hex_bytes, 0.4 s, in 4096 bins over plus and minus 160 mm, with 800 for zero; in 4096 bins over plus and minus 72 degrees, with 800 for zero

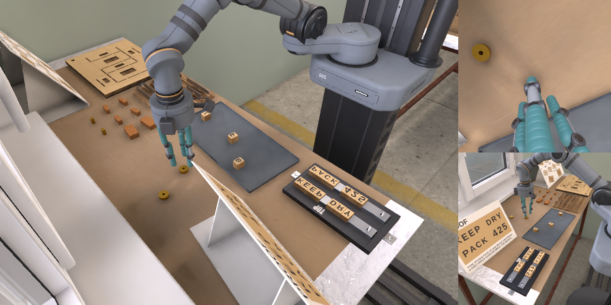R -146 625 643, 1 100 1, -83 0 56, 37. Base. Camera 1474, -2 69 73, 100 3 0

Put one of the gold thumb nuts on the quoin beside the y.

8118278478038097E7B59800800800
